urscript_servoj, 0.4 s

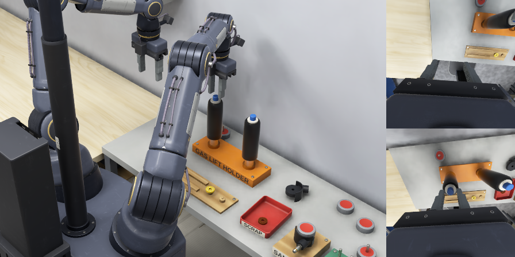R joints -40 62 -20 48 0 81 29, 562 70 237, 0 0 -100, -1 -100 0, 31. L joints -12 15 -7 95 -19 72 11, 442 236 285, 1 0 -100, -1 -100 0, 66. Torso joints 540. Base. Camera -648 -991 1240, 59 56 -58, 70 -72 1
servoj([-0.6920, 1.0748, -0.3438, 0.8432, -0.0055, 1.4222, 0.5060]) # right
rq_move(183) # right
servoj([-0.2095, 0.2672, -0.1170, 1.6638, -0.3373, 1.2574, 0.2005]) # left
rq_move(103) # left
set_torso([0.540])
set_base([0.000, 0.000, 0.0000])

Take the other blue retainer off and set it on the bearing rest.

servoj([-0.6884, 1.0844, -0.3417, 0.8744, -0.0058, 1.3794, 0.5062]) # right
